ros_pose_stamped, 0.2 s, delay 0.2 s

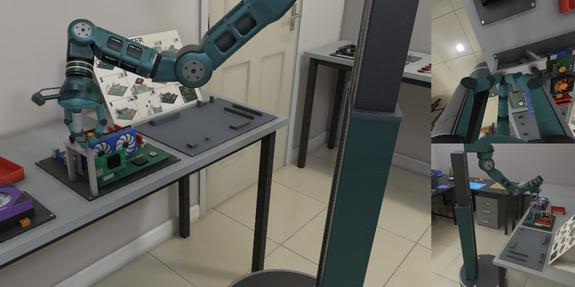R 535 227 144, 0 0 -100, 28 -96 0, 8, tips 0 -13 151, 11 6 152, -10 6 152. Base. Camera 17 1042 579, 21 -88 -43, -97 -25 2
pose: {position: {x: 0.5346, y: 0.2273, z: 0.1436}, orientation: {x: -0.990, y: -0.141, z: -0.001, w: 0.001}}
gripper: {position: 0.0084}
thumb: {thumb_x: 0.0000, thumb_y: -0.0129, thumb_z: 0.1514}
index: {index_x: 0.0110, index_y: 0.0063, index_z: 0.1516}
middle: {middle_x: -0.0104, middle_y: 0.0060, middle_z: 0.1521}
base: {forward: 0.0000, left: 0.0000, turn_left: 0.000}

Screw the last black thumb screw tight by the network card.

pose: {position: {x: 0.5344, y: 0.2272, z: 0.1483}, orientation: {x: -0.990, y: -0.141, z: 0.001, w: 0.000}}
gripper: {position: 0.0000}
thumb: {thumb_x: 0.0000, thumb_y: -0.0059, thumb_z: 0.1484}
index: {index_x: 0.0000, index_y: -0.0007, index_z: 0.1456}
middle: {middle_x: 0.0016, middle_y: -0.0010, middle_z: 0.1441}
base: {forward: -0.0002, left: 0.0000, turn_left: 0.000}
